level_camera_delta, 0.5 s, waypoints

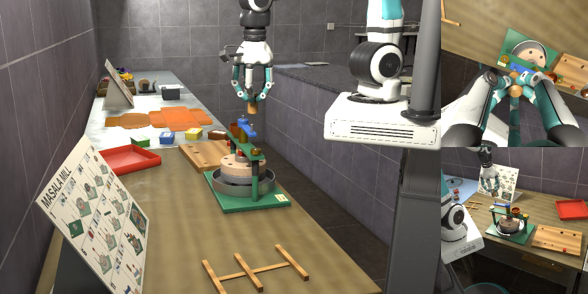R 86 209 1122, -1 100 6, 30 -5 95, 23, tips 0 -16 145, 17 -5 146, 12 17 145, -13 17 145, -17 -6 145. Base. Camera 1375, 0 30 95, 100 1 0

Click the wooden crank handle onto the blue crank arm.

R498537502503500499485t500517490i474509481m482478482r518479482l525508483 B500500500
